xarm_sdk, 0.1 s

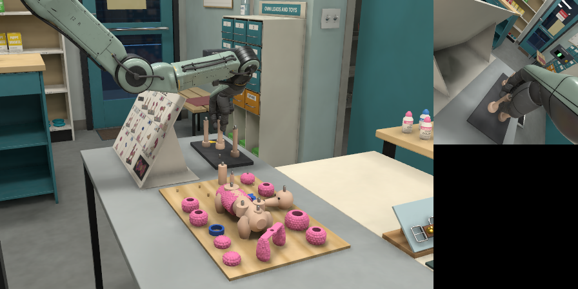R 653 159 917, 0 -1 -100, -16 99 0, 8, tips 19 42 149, 31 71 150, 8 69 150, -14 52 67. Camera 206 -1209 1327, 29 90 -32, 95 -30 0
arm.set_servo_cartesian([653.2, 159.0, 916.6, -179.7, -0.3, -171.0])
arm.set_gripper_position(63)
arm.move_thumb(19.2, 42.3, 149.0)
arm.move_index(30.7, 71.1, 149.8)
arm.move_middle(7.6, 68.7, 150.3)
arm.move_ring(-13.6, 52.2, 66.9)

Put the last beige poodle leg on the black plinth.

arm.set_servo_cartesian([653.5, 170.3, 901.9, -180.0, 0.2, -166.3])
arm.set_gripper_position(0)
arm.move_thumb(19.6, 53.5, 145.7)
arm.move_index(29.7, 65.4, 148.7)
arm.move_middle(7.7, 63.6, 147.9)
arm.move_ring(-13.6, 52.3, 66.9)
